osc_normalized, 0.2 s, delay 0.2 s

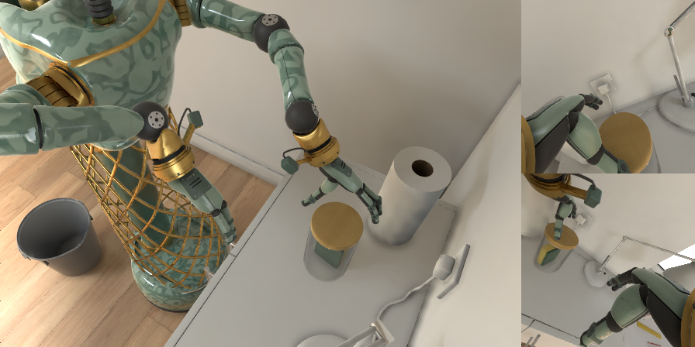R 397 -170 264, 0 0 -100, 97 -24 0, 80, tips 13 -7 104, 18 86 105, 3 86 105. L 571 -15 208, 11 -32 -94, -96 -26 -3, 81, tips 12 26 93, 18 -105 94, 3 -105 96. Camera 640 -409 848, -31 50 -81, 85 52 0

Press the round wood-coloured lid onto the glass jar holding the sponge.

[-0.002, 0.003, 0.002, 0.000, 0.000, 0.000, -1.00, 0.000, 0.000, 0.000, 0.000, 0.000, 0.000, 0.000, 0.000, 0.000, -0.245, 0.100, 0.109, 0.000, 0.000, 0.000, -1.00, 0.000, 0.000, 0.000, 0.000, 0.000, 0.000, 0.000, 0.000, 0.000]
